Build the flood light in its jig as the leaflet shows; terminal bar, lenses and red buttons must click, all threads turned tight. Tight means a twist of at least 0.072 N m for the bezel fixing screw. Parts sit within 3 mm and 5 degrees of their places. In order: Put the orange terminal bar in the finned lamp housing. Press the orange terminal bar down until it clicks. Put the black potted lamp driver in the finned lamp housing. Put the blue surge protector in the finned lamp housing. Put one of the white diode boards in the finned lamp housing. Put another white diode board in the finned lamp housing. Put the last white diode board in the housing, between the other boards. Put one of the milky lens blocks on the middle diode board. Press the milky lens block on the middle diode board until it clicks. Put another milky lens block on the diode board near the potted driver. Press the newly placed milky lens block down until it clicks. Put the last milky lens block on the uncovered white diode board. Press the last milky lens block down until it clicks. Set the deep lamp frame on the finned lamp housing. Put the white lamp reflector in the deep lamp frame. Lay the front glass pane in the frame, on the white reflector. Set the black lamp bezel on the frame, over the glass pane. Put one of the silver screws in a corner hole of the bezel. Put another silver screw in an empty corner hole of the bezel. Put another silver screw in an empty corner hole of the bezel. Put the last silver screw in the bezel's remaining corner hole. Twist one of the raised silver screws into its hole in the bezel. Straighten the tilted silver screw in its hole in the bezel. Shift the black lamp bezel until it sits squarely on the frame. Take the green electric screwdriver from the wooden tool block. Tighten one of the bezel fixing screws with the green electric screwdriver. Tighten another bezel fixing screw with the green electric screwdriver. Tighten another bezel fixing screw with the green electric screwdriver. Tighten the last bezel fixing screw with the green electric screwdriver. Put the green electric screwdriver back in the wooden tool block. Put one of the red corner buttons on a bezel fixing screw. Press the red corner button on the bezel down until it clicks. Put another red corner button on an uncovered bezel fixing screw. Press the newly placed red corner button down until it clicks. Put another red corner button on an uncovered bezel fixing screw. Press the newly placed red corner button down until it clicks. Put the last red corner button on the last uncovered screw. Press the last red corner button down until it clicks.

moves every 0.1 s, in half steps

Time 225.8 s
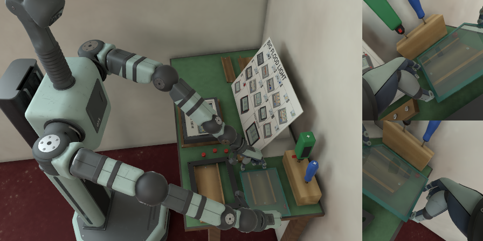C550 R551767360497596528600501507043t509501604i511577605m505537561r491534554e464689352 L549766407504596472401500488042t508497604i512421605m505463561r492466554e472682450

R495488510 L495488497
R491474508 L490474495
R480458504 L482458492e504468510
R459446499 L460444488e506446519
R438442502 L438442491e505434530
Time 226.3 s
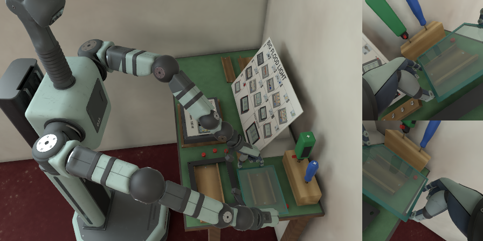C550 R547759358497596528600501507043t509501604i511577605m505537561r491534554e463677348 L544758406504596472401500488042t508497604i512421605m505463561r492466554e472673453

R427452533 L428452518e506428546
R431464567 L429466552
R439480594e491444511 L438482581
R448490605e497462521 L448492592e499448559
R453494606e504470531 L453496595
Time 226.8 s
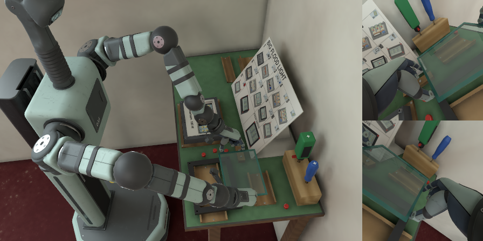C550 R531753375497596527600501507043t509501604i511577605m505537561r491534554e459658347 L529753423504596472401501488042t508497604i512421605m505463561r492466554e473656468

R453496606 L453496592
R453496606503500500500 L453496592
R454494608 L453498595
R454494608 L453498595
R452494609 L455496594
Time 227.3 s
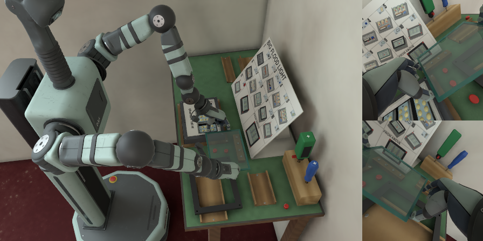C550 R520753400497596528600501507043t509501604i511576605m505537561r491534554e460651357 L518753448504596472401501488042t508497604i512421605m505463561r492466554e472647485

R452496609 L455496594
R454496608 L455496594
R454496608 L455498594
R452494609 L455498591
R451494608 L455496591
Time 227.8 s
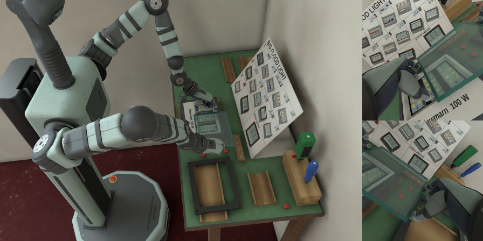C550 R508753425497596527600501507043t509501604i511576605m505537561r491534554e462649374 L507753473504596473401500488042t508497604i511421605m505463561r492466554e466645508

R453496606 L455496591
R454498602 L457498587
R456498595503500500500 L460498578
R464500574e502520544 L468500558499502499500
R473504554e509528519 L477502537
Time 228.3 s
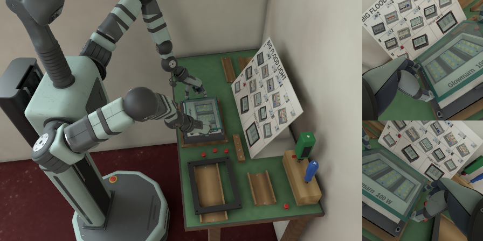C550 R499753445497596527600501507043t509501604i511576605m505537561r491534554e461650391 L498754493504596472401501489042t508497604i511421605m505463561r492466554e452646530

R484506530e509526508 L488506513
R492508515 L496506498
R497506508 L498504494
hold
hold
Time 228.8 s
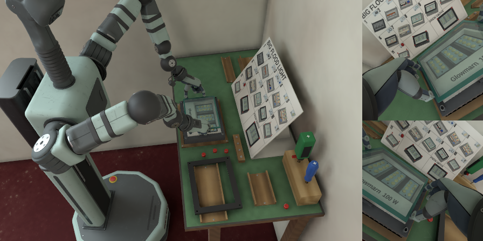C550 R498755448497596527600501507043t509501604i511576605m505537561r491534554e463653392 L497756496504596472401501489042t508497604i511421605m505463561r492466554e451648533

L498496491
hold
hold
hold
R499504501508498501500 L498496486503498500500
R500510494514498501500 L498498480508498501500
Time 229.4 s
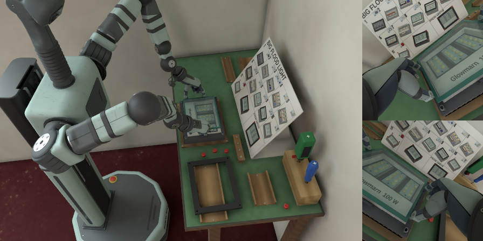C550 R498756448497595530600501507043t509501604i511576605m505537561r491534554e463654391 L497756496504597474401500488042t508497604i511421605m505463561r492466554e451648532

R500514494 L500498479
R497514500 L500500484503500500500
R495510507 L498502491
R495506510 L498502494
L499500496
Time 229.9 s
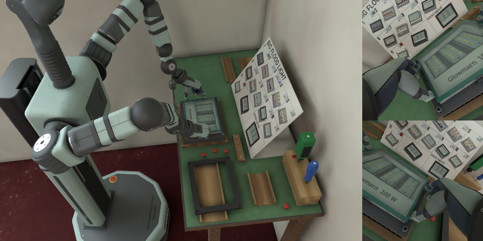C550 R499759447497595532600501507043t508501604i511577605m505537561r491534554e465657388 L497758495503597477401501488042t508497604i511421605m505463561r492466554e454648529

R497502503 L498500494
L498498494
R496500501 L499498496
hold
R496500504
hold
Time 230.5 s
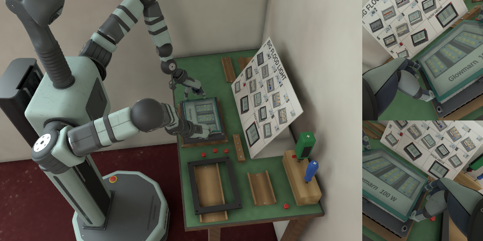C550 R499759446497594533600501507043t509501604i512577605m505537561r491534554e465657388 L497758495503597477401500488042t509497604i512421605m505463561r492466554e454648529

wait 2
R494502505 L496498496
R493502507 L496500498
R494502505 L496500498
R494502502 L496500501
R494502500 L496500501
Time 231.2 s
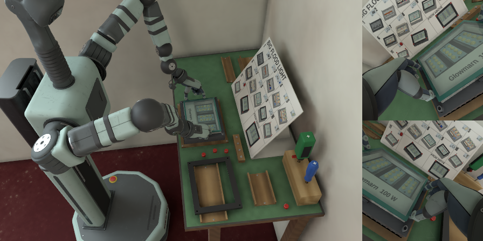C550 R498759446497594533600501507043t510502604i512578605m505537561r491534554e465657388 L497758496503597477401500488042t510497604i512421605m505463561r492466554e454648530

R495502497 L497500503500500497500
R495502497 L497498503t502498501i500502501
R496502496 L497498505i500502500
R498502494500500500500 L497500505500500500500t501499500
R496502493t501501500 L497500505
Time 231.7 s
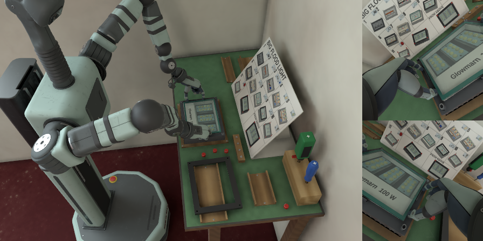C550 R498759445497594533600500507042t512502605i513577605m505537561r491534554e465657387 L497758497504597477401501488040t513496605i513424605m505463561r492466554e453649531

R496500493 L498498504
R499498493 L498496504t499502500i500501500m500500501r500500501
R499494493 L498494504
L497494500
hold
